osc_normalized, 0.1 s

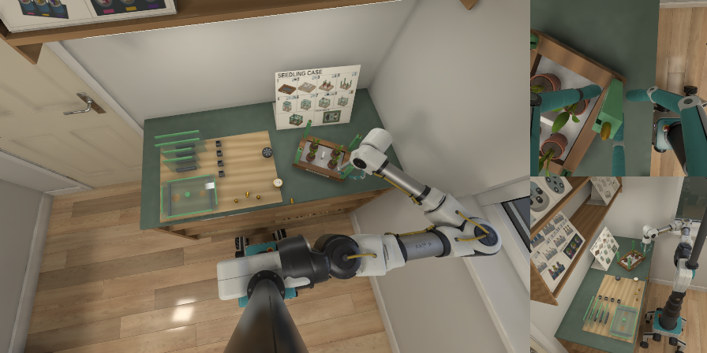R 357 -453 114, 3 -3 -100, -85 52 -4, 33, tips 0 -33 199, 16 9 199, -16 9 200. Base. Camera 52 -20 1030, 36 -5 -93, -17 -99 -1

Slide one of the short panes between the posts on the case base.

[0.000, 0.000, 0.051, 0.000, 0.000, 0.000, 0.62, 0.000, 0.000, 0.000, 0.000, 0.000, 0.000, 0.000, 0.000, 0.000, 0.000, 0.000, 0.000]
